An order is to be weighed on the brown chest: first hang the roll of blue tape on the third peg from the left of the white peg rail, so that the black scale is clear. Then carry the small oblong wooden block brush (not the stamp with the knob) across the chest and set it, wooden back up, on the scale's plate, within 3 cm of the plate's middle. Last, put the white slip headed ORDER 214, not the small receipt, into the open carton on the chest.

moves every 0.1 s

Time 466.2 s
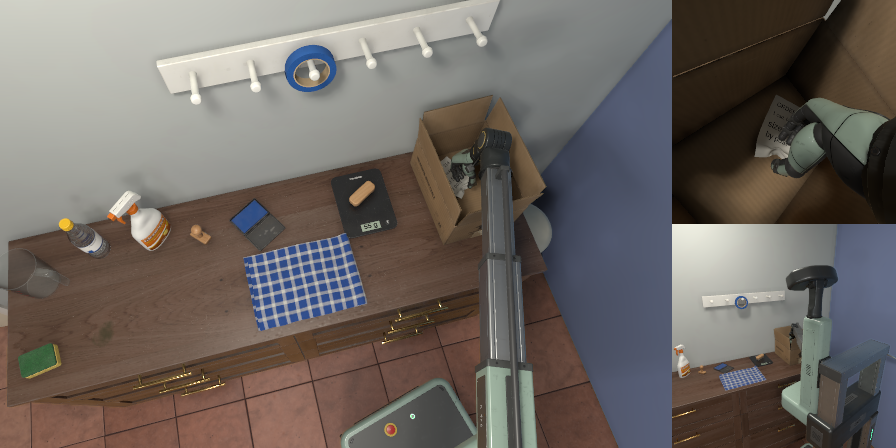C568 R602831422524591466448542575032t515523624i521570625m504571625r488571621e604772397

R500446499507500499500
R499438498512500498500
R499434497516500499500
R499433496517500498500
R500433497518500498500
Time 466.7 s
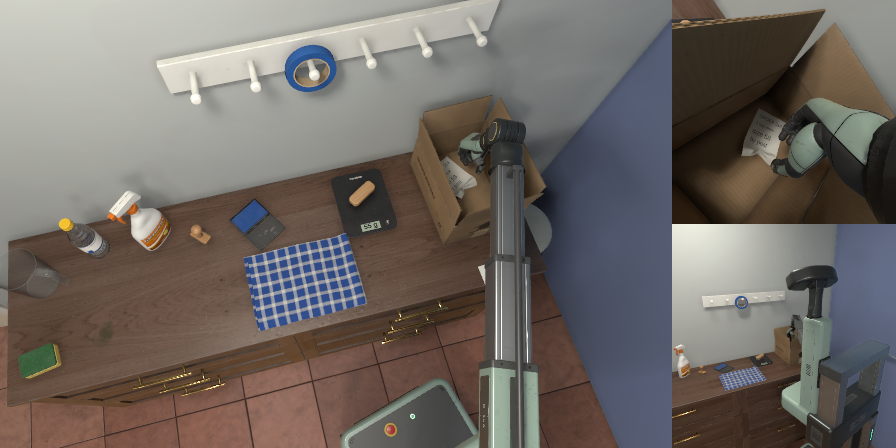C568 R602805422526595482449529581032t515523624i521570625m504571625r488571621e603750386

R500433497518500498500
R500435498517500499500
R499440497515500499500
R499451498513500499500
R499463499510500499500
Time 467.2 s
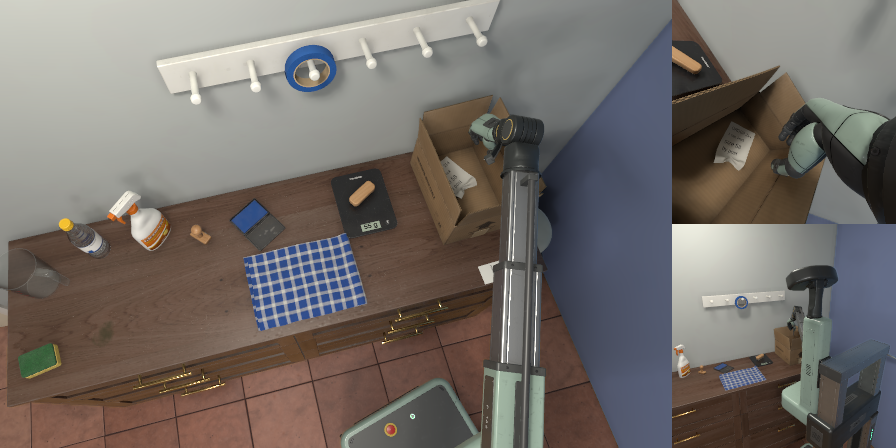C568 R602778422528596506449509586032t515523624i521570625m504571625r488571621e602730373

R500476500507500499500
hold
R500496500
hold
hold
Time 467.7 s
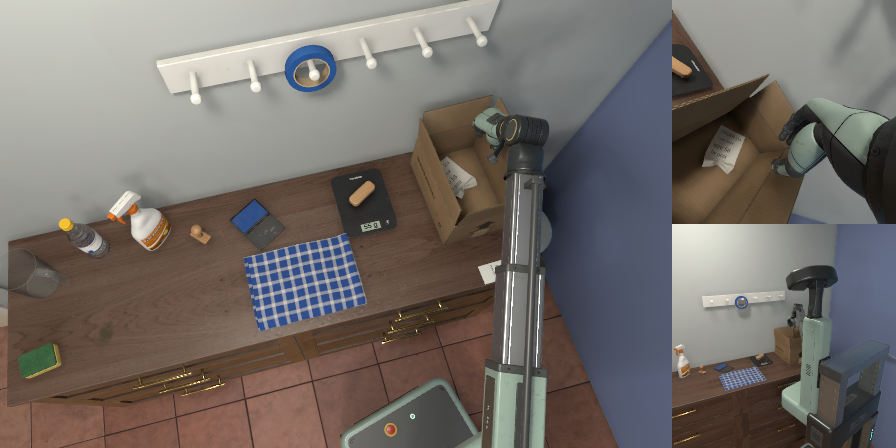C568 R602772422528595512449505586032t515523624i521570625m504571625r488571621e602727370

hold
hold
hold
hold
hold
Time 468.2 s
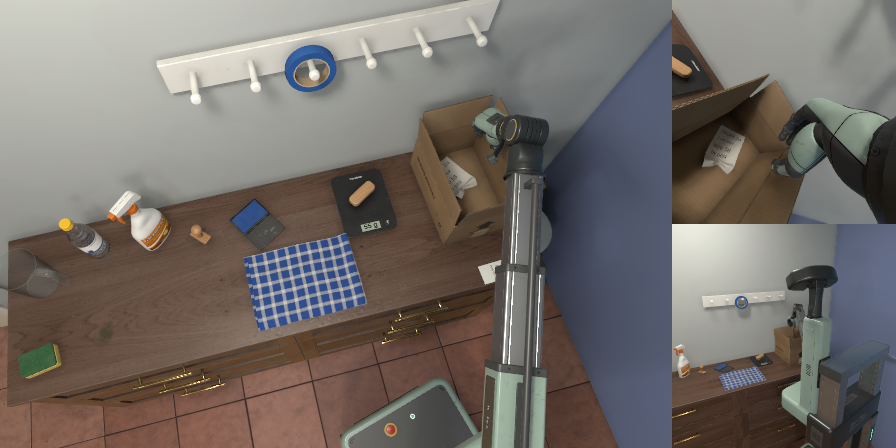C568 R602772422528595512449505586032t515523624i521570625m504571625r488571621e602727370

done
